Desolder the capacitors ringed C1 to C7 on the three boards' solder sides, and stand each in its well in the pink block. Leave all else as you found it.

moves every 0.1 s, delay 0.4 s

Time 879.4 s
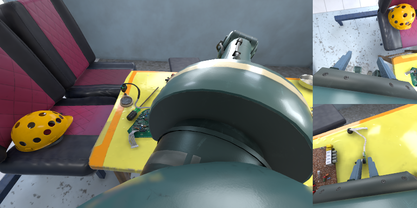C544 R596639432544570556588479458019e559545352 L397568246469594516547500588075e396519164 E438544

hold
hold
R500500500500499500481
hold
hold
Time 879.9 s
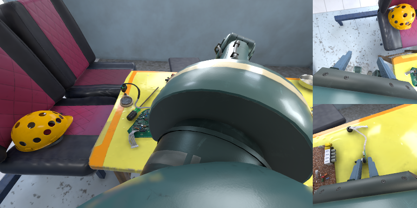C544 R596641432544570556588479458019e558546353 L397568246469594516547500588075e396519164 E438544

hold
hold
hold
R500495500
R500489500
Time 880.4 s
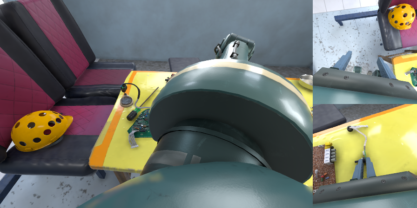C544 R596641432543570556589479459010e558546353 L397568246469594516547500588075e396519164 E438544

R500481500
R501473500
R501468500
R500467500
R500467501
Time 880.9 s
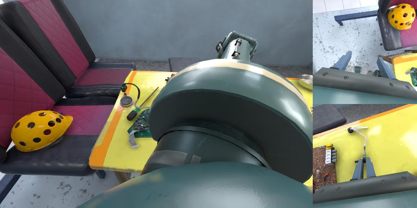C544 R596639432543570556589479459010e559544352 L397568246469594516547500588075e396518164 E438544

R500467501e513478487
R500466500
R500467500
R496469502
R488475504
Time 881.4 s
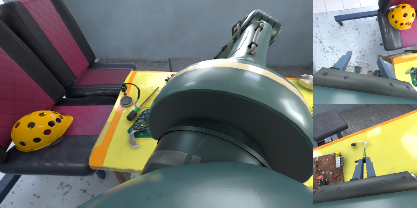C544 R596622432543570556588479459010e565531348 L397568246469594516547500588075e396519164 E438544

R475483508501501501500
R462491512501501502500
R453497515501501502500
R449499516502501502500
R448500516502501502500
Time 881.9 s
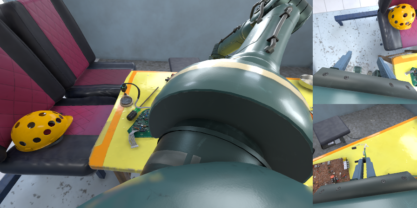C544 R593605433543571556588479458010e569520342 L397567246469594516547500588075e396518164 E438544

R448500516502501502500
R448500516
R450501515502501501500
R458506513502502502500
R468513510
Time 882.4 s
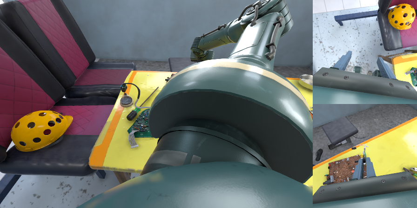C544 R569603440542571557588483456010e565527347 L397567246469594516547500588075e396518164 E438544

R481521506
R492528503
R498532501
R499533500
R500532499
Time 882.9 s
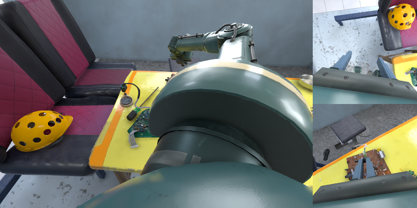C544 R545606448542571557587486453010e556542354 L397568246469594516547500588075e396518164 E438544

R500530499
R500522500
R500514500
R500506500
hold
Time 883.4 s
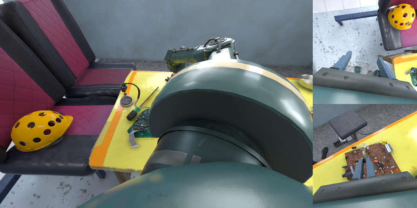C544 R543623448542570558588486454010e550551356 L397568246469594516547500588075e396518164 E438544

hold
hold
hold
hold
hold
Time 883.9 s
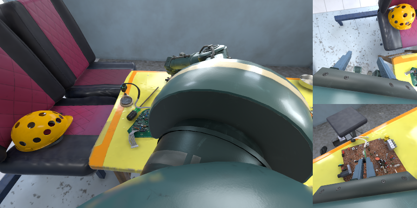C544 R543629448541570558588486454010e547556356 L397568246469594516547500588075e396518164 E438544

hold
R500502500
R500506500
R499511501
R499514501500500499500
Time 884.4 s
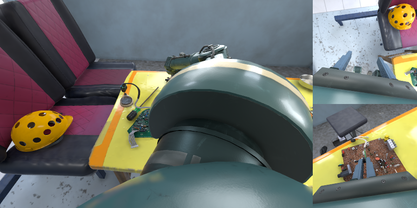C544 R543629448541570558588486454010e547555356 L397568246469594516547500588075e396518164 E438544

R499515501499499499500
R500514501
R500511501500500499500
R499507500
R500503500
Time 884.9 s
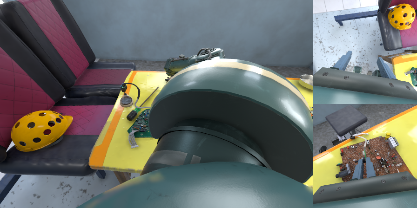C544 R543634449542570558588486454010e545559356 L397568246469594516547500588075e396518164 E438544

hold
hold
hold
R500501500
R500503500
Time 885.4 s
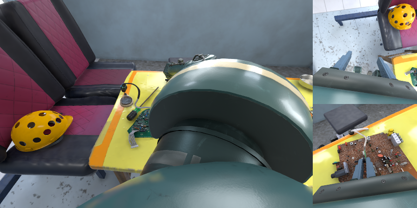C544 R543639449542570558588485454010e541563356 L397568246469594516547500588075e396518164 E438544

R500504500
R500504500
R500503500
R500504500
R500500500
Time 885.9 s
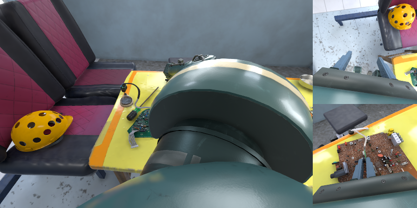C544 R543639449542570558588485454010e541564356 L397568246469594516547500588075e396518164 E438544

hold
hold
hold
hold
hold
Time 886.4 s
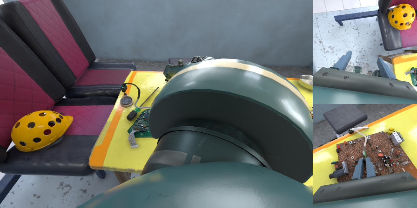C544 R543640449542570558588485454010e540564356 L397568247469594517547500588075e396518164 E438544

R500500500500500500510
R500500500500500500508
hold
hold
R499499499
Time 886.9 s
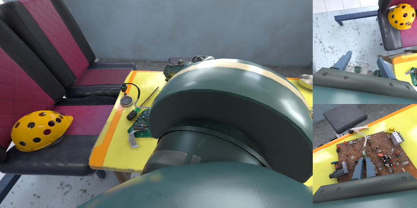C544 R543640449542570558588485454010e540564356 L397568246469594516547500588075e396518164 E438544

R497496497
R495489494
R494479491
R494469490
R494459491
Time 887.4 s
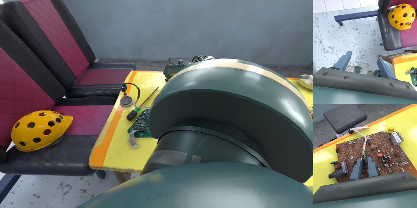C544 R542640449542570558588485454017e541563356 L397568246469594516547500588075e396518164 E438544

R491455489499499501540
R486456485499498502540
R480462478498497502540
R473468471497495503540
R468473466497495504539
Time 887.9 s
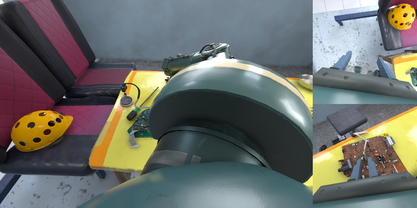C544 R539624444542570558588485455018e552549355 L397568246469594516547500588075e396518164 E438544

R466474464497495505500
R466475464497495505500
R466475464497494505500
R466475464497494505500
R466475463497494505500
